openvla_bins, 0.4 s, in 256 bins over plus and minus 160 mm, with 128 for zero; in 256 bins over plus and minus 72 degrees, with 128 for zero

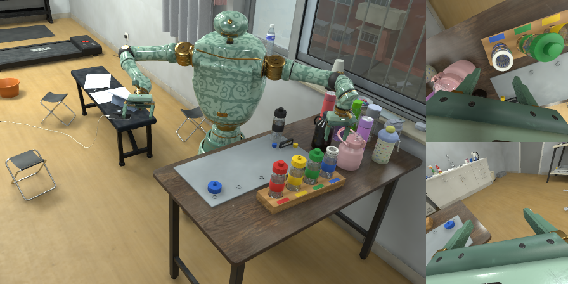R -345 -120 1760, -1 76 -65, -100 -4 -3, 110. L 540 -19 1703, -6 85 53, -100 -4 -4, 72. Base. Camera 1840, 6 -84 -54

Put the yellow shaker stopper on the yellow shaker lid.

128 128 128 128 128 128 255 128 128 128 128 128 128 166 166 84 142
